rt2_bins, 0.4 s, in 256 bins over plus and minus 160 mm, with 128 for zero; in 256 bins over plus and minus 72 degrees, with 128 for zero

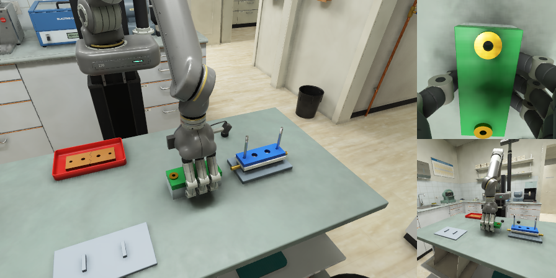R 635 147 33, 0 0 -100, 100 3 0, 62, tips 0 -44 176, 30 41 178, 0 41 178, -30 41 178. Base. Camera 1121 -7 545, -74 30 -60, 36 93 2

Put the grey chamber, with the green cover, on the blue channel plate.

0 128 128 127 128 128 128 209 128 147 123 128 117 125 128 117 126 128 117 126 128 128 128
